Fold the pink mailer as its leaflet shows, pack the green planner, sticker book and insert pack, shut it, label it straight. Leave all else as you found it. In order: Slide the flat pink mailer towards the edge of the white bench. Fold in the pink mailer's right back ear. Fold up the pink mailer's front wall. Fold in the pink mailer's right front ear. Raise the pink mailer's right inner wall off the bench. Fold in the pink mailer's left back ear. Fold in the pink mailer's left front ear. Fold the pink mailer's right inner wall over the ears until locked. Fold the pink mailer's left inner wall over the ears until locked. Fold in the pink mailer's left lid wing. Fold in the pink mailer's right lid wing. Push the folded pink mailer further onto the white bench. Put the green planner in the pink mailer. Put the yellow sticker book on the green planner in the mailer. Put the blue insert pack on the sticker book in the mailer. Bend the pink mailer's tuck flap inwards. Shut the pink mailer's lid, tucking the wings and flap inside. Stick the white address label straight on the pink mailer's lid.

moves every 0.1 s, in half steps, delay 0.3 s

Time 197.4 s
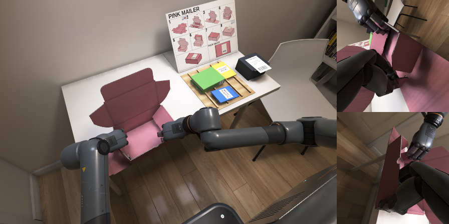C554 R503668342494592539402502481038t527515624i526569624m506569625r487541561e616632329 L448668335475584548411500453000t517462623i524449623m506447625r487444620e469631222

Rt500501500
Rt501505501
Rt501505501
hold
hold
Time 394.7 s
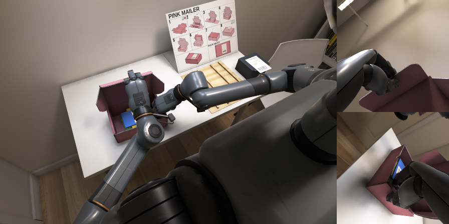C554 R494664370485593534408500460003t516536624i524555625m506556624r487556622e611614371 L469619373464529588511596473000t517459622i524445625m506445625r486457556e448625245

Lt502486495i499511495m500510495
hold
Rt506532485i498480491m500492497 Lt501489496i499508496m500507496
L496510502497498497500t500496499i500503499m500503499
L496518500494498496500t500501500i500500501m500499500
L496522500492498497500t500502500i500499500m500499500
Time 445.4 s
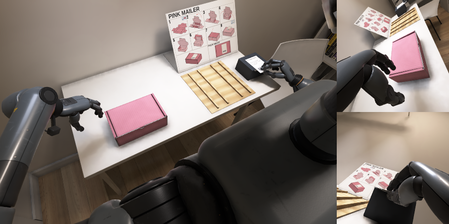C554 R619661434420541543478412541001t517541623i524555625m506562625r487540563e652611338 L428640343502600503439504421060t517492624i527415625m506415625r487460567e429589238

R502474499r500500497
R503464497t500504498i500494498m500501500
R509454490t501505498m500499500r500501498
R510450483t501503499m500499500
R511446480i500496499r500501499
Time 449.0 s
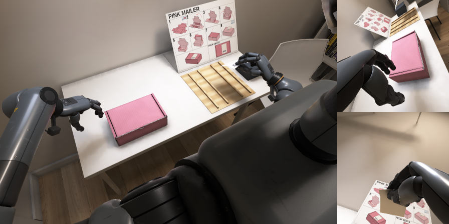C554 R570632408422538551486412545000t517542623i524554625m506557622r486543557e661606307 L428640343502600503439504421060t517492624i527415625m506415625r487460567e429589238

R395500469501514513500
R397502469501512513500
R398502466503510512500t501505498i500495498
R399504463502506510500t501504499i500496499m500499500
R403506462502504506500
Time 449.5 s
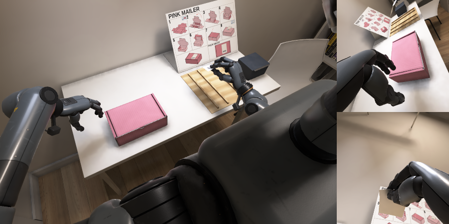C554 R542630400426527562504410543000t517542623i524553625m506557622r486543557e633633292 L428640343502600503439504421060t517492624i527415625m506415625r487460567e429589238

R404508459503500503500e445514500
R404510455502496499500e454512505
R406512454502492495500
R409514452500488491500
R410514450501484487500t501506498i500496498
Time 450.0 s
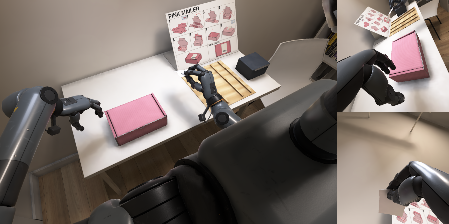C554 R514630390428519567513409540000t516541623i524553625m506557623r486543557e610641287 L428640343502600503439504421060t517492624i527415625m506415625r487460567e429589238

R411516447502482484500t501505498e471502504
R413518446501478482500e477504512
R418522446499476478500t501506498i500495498e479504511
R435528456500478480500t501507498m500498499e486506513
R454536465500482485500e495506519 L502500504
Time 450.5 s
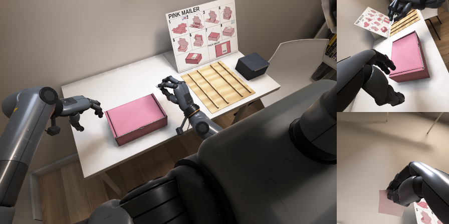C554 R489634376423525559500408539000t516542623i524553625m506557623r486543557e599643288 L428640343502600503439504421060t517492624i527415625m506415625r487460567e429589238

R479540476e510508528 L512500517498502501500
R497540488t501505498 L525504533498504501500
R508536492t501504499i500496499m500499500 L542508551496506502500
R509532490 L552508565496508502500
R507524491 L545506559497506503500
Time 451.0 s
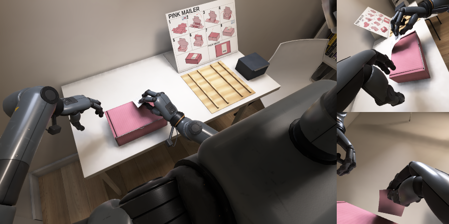C554 R474643364419537547480409537000t516542623i524553625m506557623r486543557e597644293 L429640344502600503438503422060t517492624i527415625m506415625r487460567e429590239

R505516491 L533506540499504503500
R504508494 L518502521
L507500506500502500500
R499500498
hold
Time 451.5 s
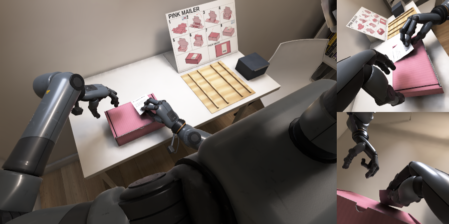C554 R476651362419537546480409538000t516542623i524553625m506557623r486543557e602645298 L440642358500600500434500425060t517492624i527415625m506415625r487460567e428596254

hold
hold
hold
R498500501
hold
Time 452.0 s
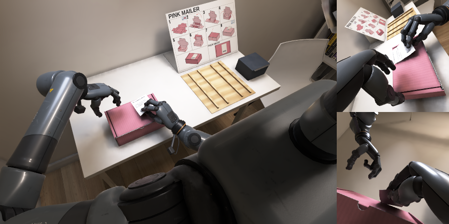C554 R476651361419537546480409537000t516542623i524553625m506557623r486543557e602645299 L441642359500600500433500426060t517492624i527415625m506415625r487460567e428597255

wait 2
R500492500
R499486498
R496484495499502503500
R492484491498504505500
R485490480495506509500
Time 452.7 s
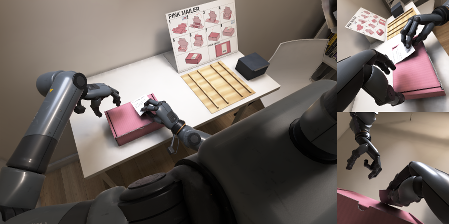C554 R475650362419537546480409537000t516542623i524553625m506557623r486543557e602645298 L441642359500600500433500426060t517492624i527415625m506415625r487460567e428597255

R481498476494508511500
R483504481496506511500
R490510487496504506500
R495514493
R499514498
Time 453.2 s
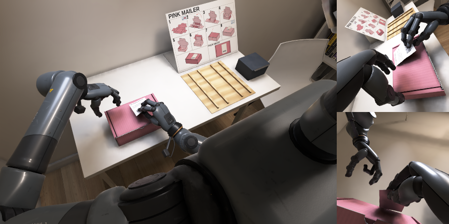C554 R472647358419533549487410541000t516542623i524553625m506557623r486543557e598645295 L441642359500600500433500426060t517492624i527415625m506415625r487460567e428597255

R500514500
R500510500
R500506500
hold
hold
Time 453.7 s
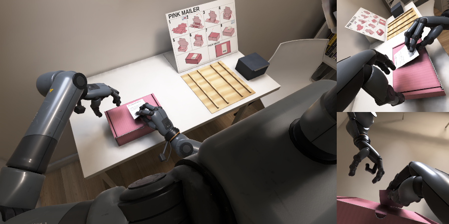C554 R471651356419532550491410543000t516542623i524553625m506557623r486543557e597645297 L441642359500600500433500426060t517492624i527415625m506415625r487460567e428597255

R500500500 L517506510498500501500
L540512522497500503500
L563518536495498504500e504514540
L577524541493498505500e506516550
L565532535496500506500
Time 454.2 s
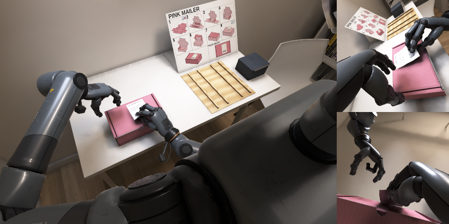C554 R471651356419532550491410543000t516542623i524553625m506557623r486543557e597645298 L442643359500600499433499426060t517492624i527415625m506415625r487460567e428597256

L543538523497500503500
L520538511
L505534502
L499526498
L499516498
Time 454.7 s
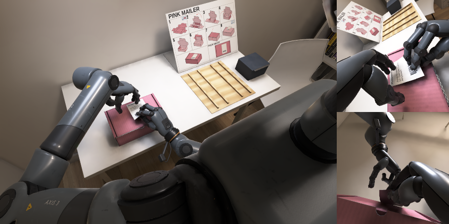C554 R471652356419532550491410543000t516542623i524553625m506557623r486543557e597645298 L458651368496600494434493425060t517492624i527415625m506415625r487460567e430602266

L500508500
hold
hold
L500506500
L500508500
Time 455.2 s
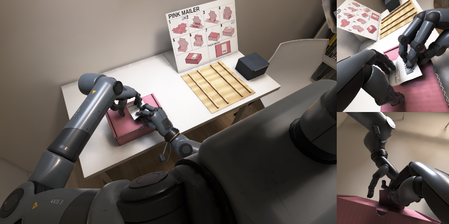C554 R471652356419532550491410543000t516541623i524553625m506557623r486543557e597645298 L459656368496600495434493425060t517492624i527415625m506416624r487460567e431605267

L500508500
Rt502505498i500495498 L499508498m500498501
Lm500497501
hold
Rt501504499m500501500
